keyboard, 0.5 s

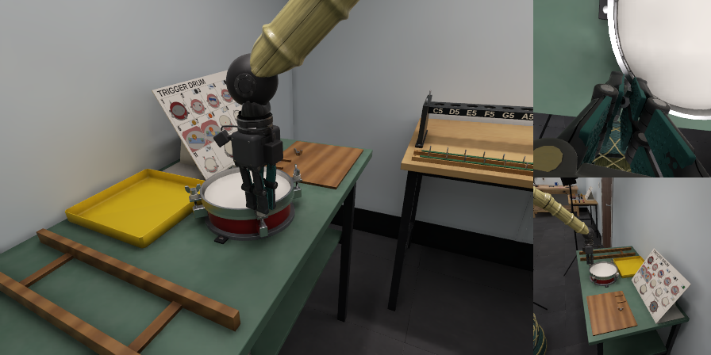R -30 322 556, 0 100 0, 62 0 78, 9. Base. Camera 417, -3 44 90, 100 6 0

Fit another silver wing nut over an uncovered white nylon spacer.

> e37 x9
